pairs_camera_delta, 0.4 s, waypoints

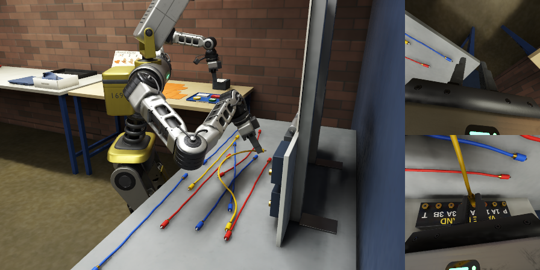R 202 49 1131, 51 81 29, 6 -37 93, 13. L 68 -275 1673, 15 92 36, 0 -37 93, 28. Base. Camera 569, -1 -93 -37

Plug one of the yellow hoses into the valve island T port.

R: position x=-31 y=+47 z=-88 rotation rx=+0.2 ry=+17.8 rz=+7.2 grip=-12 | L: position x=+0 y=+0 z=+0 | base forward=+0 left=+0 turn_left=+0.0
